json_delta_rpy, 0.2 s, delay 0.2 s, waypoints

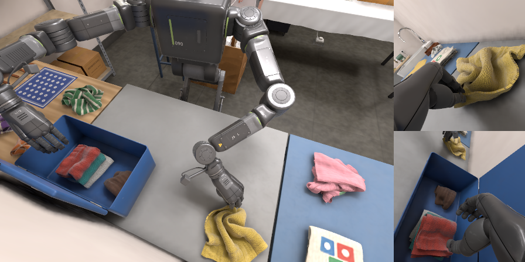R 604 -291 1012, -3 -8 -100, 40 91 -9, 53, tips 15 12 124, 21 80 126, 4 80 125, -12 81 121, -27 83 110. L 624 298 822, 18 26 -95, -54 -78 -31, 0, tips 13 -42 126, 17 -55 127, 3 -52 127, -13 -47 122, -28 -49 109. Base. Camera 786 221 1514, -53 -14 -84, -25 97 0

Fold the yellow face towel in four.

{"right": {"position": {"x": 0.0, "y": 0.2, "z": -0.2}, "rotation": {"roll": 0.2, "pitch": -0.1, "yaw": 0.0}, "thumb": {"thumb_x": -0.1, "thumb_y": 0.2, "thumb_z": 0.0}, "index": {"index_x": 0.0, "index_y": 0.2, "index_z": 0.0}, "middle": {"middle_x": 0.1, "middle_y": 0.3, "middle_z": -0.1}, "ring": {"ring_x": 0.0, "ring_y": 0.7, "ring_z": 0.0}, "little": {"little_x": 0.0, "little_y": 0.2, "little_z": 0.0}}, "left": {"position": {"x": -4.8, "y": -6.2, "z": 35.1}, "rotation": {"roll": -4.0, "pitch": 2.9, "yaw": -3.4}, "thumb": {"thumb_x": 4.6, "thumb_y": -27.5, "thumb_z": -10.9}, "index": {"index_x": 2.5, "index_y": 19.6, "index_z": -7.9}, "middle": {"middle_x": 1.9, "middle_y": 10.9, "middle_z": -5.9}, "ring": {"ring_x": 0.0, "ring_y": 0.1, "ring_z": 0.0}}, "base": {"forward": -0.4, "left": 0.0, "turn_left": 0.0}}
